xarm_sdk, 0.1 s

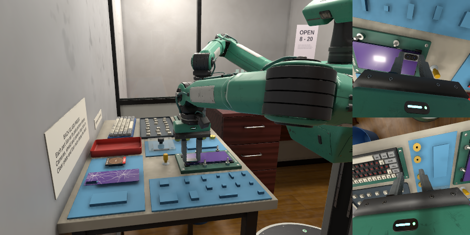R 459 -236 117, 0 0 -100, -2 100 0, 36. L 552 23 38, 0 0 -100, 100 3 0, 34. Base. Camera 692 735 377, -12 -95 -27, -99 13 -1
right.set_servo_cartesian([458.6, -235.7, 117.3, 179.8, 0.0, -178.8])
right.set_gripper_position(278)
left.set_servo_cartesian([552.0, 22.8, 38.0, -179.8, 0.0, 91.4])
left.set_gripper_position(266)
base.move(0.0, 0.0, 0.0)

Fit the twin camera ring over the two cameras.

right.set_servo_cartesian([458.7, -235.9, 117.3, 179.9, 0.0, -178.8])
left.set_servo_cartesian([552.0, 22.3, 37.7, -179.8, 0.0, 91.4])
left.set_gripper_position(247)
base.move(0.2, 0.0, 0.0)
